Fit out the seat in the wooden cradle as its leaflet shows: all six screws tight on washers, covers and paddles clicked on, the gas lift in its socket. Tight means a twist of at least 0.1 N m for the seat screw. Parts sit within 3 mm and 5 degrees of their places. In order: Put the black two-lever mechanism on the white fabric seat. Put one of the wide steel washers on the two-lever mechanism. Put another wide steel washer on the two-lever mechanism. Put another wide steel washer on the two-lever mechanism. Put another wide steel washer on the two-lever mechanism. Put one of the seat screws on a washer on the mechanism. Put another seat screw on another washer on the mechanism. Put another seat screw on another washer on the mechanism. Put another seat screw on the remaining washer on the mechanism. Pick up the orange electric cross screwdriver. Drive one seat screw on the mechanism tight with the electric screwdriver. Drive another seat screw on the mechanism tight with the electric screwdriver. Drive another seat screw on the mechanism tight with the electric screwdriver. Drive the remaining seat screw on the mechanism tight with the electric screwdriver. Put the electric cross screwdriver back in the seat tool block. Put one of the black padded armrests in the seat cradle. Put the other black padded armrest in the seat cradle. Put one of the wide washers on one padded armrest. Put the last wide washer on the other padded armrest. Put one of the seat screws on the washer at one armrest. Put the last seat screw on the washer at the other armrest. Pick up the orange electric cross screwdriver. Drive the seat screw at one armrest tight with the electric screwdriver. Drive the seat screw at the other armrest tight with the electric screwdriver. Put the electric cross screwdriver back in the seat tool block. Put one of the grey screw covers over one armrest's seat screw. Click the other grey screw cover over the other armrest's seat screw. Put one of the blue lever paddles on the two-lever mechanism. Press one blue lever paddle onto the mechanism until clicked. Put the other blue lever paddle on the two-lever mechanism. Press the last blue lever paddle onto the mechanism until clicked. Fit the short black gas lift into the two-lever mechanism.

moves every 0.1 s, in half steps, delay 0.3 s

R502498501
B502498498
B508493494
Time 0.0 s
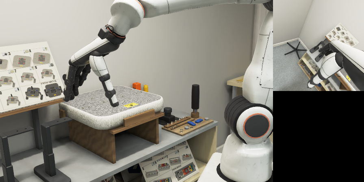C517 R463580478500600500411500545136t521485675i530648677m506649678r482650673l460647646e598510470

B516486488
B524479482
B531473476
B536467471
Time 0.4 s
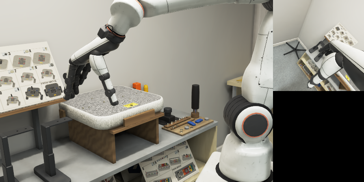C517 R462580484500600501412499547136t521484675i530648677m506649678r482650673l460647646e597510474

B541462467
R501500503 B545458463
B548456461
B549455460
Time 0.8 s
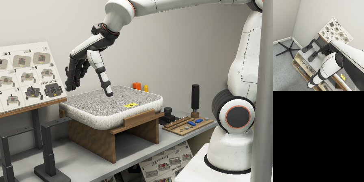C517 R457580515500600500416500554136t521484675i530648677m506649678r482650673l460647646e591510493

B549455460
B548456461
B546458463
B542462466
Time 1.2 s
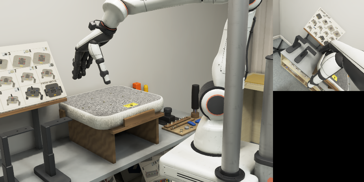C517 R455580553500600500422500563136t521484675i530648677m506649678r482650673l460647646e586510513

B537466470
B531471475
B525477480
B518485486
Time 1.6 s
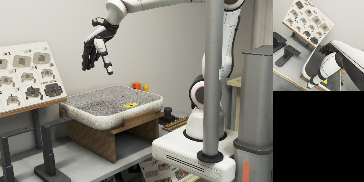C517 R457580596500600500430500572136t521484675i530648677m506649678r482650673l460647646e582510545

B510492492
hold
hold
hold
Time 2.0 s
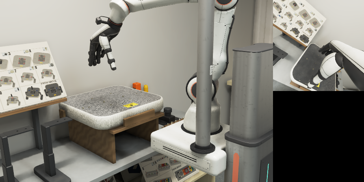C517 R459580612500600499433500575136t521484675i530648677m506649678r482650673l460647646e582510555

hold
hold
hold
E507503
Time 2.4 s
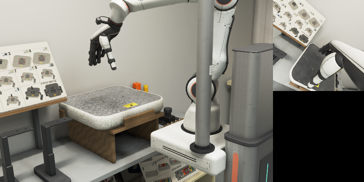C517 R459580612500600500434500575136t521484675i530648677m506649678r482650673l460647646e582510555

E529512
E559524
E581533
E583534
E561526
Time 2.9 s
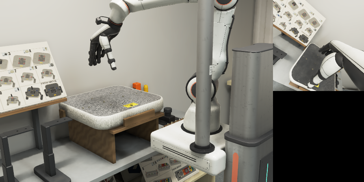C517 R459580612500600500434500575136t521484675i530648677m506649678r482650673l460647646e582510555

hold
hold
hold
hold
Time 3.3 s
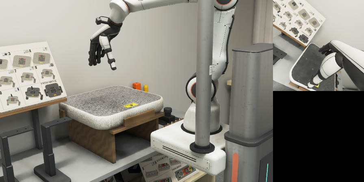C517 R459580612500600500434500575136t521484675i530648677m506649678r482650673l460647646e582510555

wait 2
R507504510t500501500i500499500m500499500r500499500l500499500
R515510520t500506501i500494501m500493500r500493500l500495503
R528518540t500511501i500489501m500488500r500488500l500492504
R537526558t500515501i500486501m500488500r500488500
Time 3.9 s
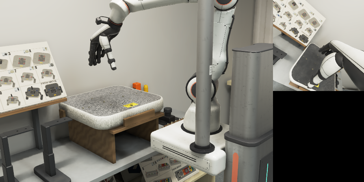C517 R459580612500600500434500575136t521484675i530648677m506649678r482650673l460647646e582510555

R547534572t500513500i500488500m500488500r500488500l501493503
R552538582t500512500i500489500m500488500r500488500l500494502
R556538587t500512500i500490500m500488500r500488500l500492503
R555536588t500513500i500489500m500488500r500488500l499492502
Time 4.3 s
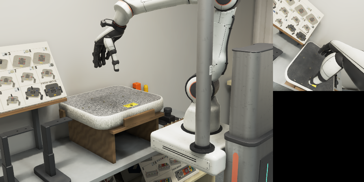C517 R465585622500600499433500574115t522499677i530634678m506636678r482637673l461635652e581510552

R555534588t500501500i500501500m499500500r500495500l499498500
R554532590503502500500t500510500i500496500m500498500r500496500l499498499
R554532590503508500500t500501500i500498500m500497500r500498500l499506498
R552532589503516500500t500503500r500496500l499503498
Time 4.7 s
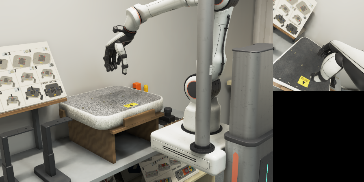C517 R475592638500600499433501574089t522512677i530622678m506623678r482623673l462623656e577510550

R552534589503526500500t500499500i500496500m500495500l500498499
R551536588503534500500t500513499i500494499m500498499
R552538586503536500500t500501500i500499500m500498500l500498500
R550540585504536498500t500498500i500501500l500499500
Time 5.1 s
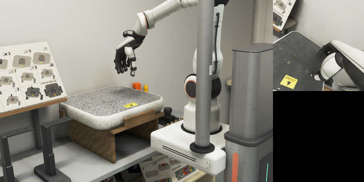C517 R487600660499600499439501579081t522516677i530619678m506619678r482618673l461624655e567508557

R550544582504538498500i500501500
R550548582504538498500
R549554579504538498500
R548556578504536498500l500501500
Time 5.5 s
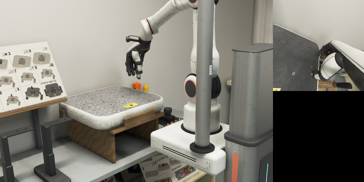C517 R497608677499600498459501591075t521520677i530616678m506616678r482617673l461620655e563508565

R547558575504536498500
R548560574504538498500
R545562571504538498500
R546564570504536498500
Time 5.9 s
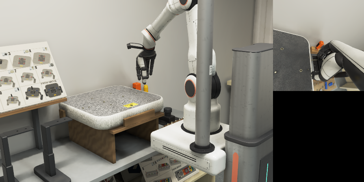C517 R507620695499600499486501599077t521517677i530616678m506616678r482617673l461619655e557510579

R544566569504536498500
R544570566504538498500
R542570565504538498500
R542572562504536498500
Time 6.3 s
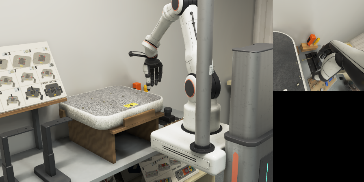C517 R517633711499600499514501599077t521517677i530616678m506616678r482617673l461620655e551516596

R540574561502536497500
R540578558502538497500
R539580555504538498500
R536582550504536498500
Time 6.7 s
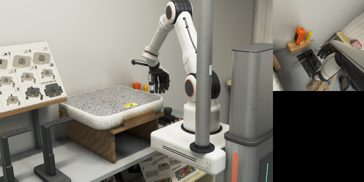C517 R528652727499600499544502590077t521517677i530616678m506616678r482617673l461620655e546530618

R529580543504532498500
R520572531504528498500
R510550514504518498500
R500532503
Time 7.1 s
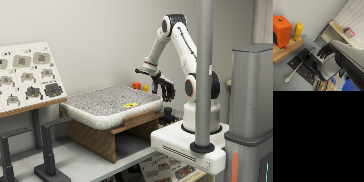C517 R535667737499600498564502577077t521517677i530616678m506616678r482617673l461620655e544543629

hold
R498502499
hold
hold
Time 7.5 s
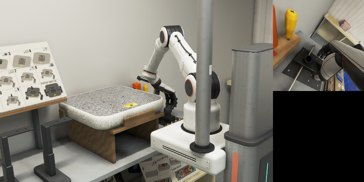C517 R538680742500600499574501567077t521517677i530616678m506616678r482617673l461620655e542555637

hold
hold
R500496497
hold
hold
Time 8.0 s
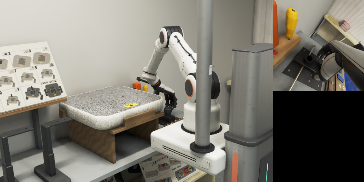C517 R538680742500600500574500567077t521517677i530616678m506616678r482617673l461620655e542555637

hold
R498508499t500503500i500497500m500497500r500497500l500497500
R494520501t500505500i500495500m500495500r500495500l500495500
R494534501t500505500i500495500m500495500r500495500l500495500
R497540500t500505500i500498500m500499500l500497500
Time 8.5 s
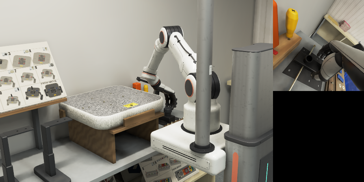C517 R538681742500600500574500567076t521518677i530615678m506616678r482616673l461619655e542555637

R500538497t501516498i500492499m500496499
R501528498t500502500i500498500m500499500
R501512498t499496500i500501500
Rt499492501
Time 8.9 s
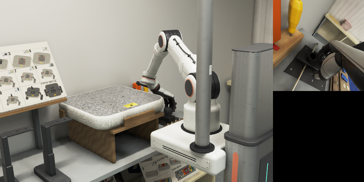C517 R537688742500600499574500567066t522523677i530611678m506612678r482611673l461614655e541559639

Rt500496500
Rt500499500
Rt500504500i500498500m500497500r500497500l500497500
Rt500505500i500496500m500495500r500495500l500495500
